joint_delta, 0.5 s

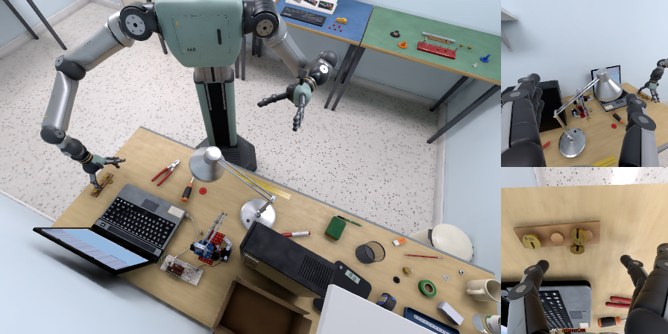R joints 17 67 -30 73 -68 -8 -75, 437 -542 44, 10 16 -98, -90 45 -2, 113, tips 0 -67 145, 23 102 129, 0 64 147, -23 102 129. L joints -6 38 39 135 -63 11 152, 482 245 494, 67 -73 -7, -74 -66 -14, 126, tips 0 76 145, 23 -74 147, 0 -74 147, -23 -74 147. Torso joints 822. Base. Camera 997 87 1073, -48 7 -88, 9 100 3

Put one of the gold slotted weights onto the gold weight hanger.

R593442440454443361524469t500513499i500500500m500479499r500500500 L499500501501500501500500 B500500500
